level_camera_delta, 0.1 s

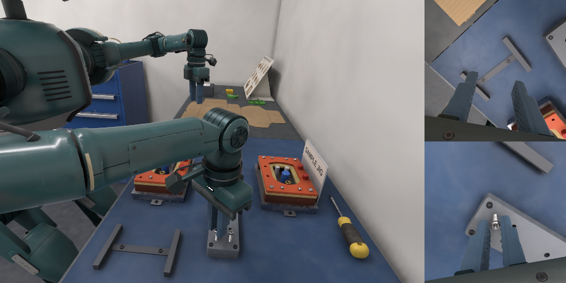R 25 343 325, 0 100 1, -65 0 76, 14. L -53 225 841, 0 100 0, 54 0 -84, 42. Base. Camera 1202, 2 43 90, 100 -4 0

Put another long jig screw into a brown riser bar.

R500500500500500500486 B500500500
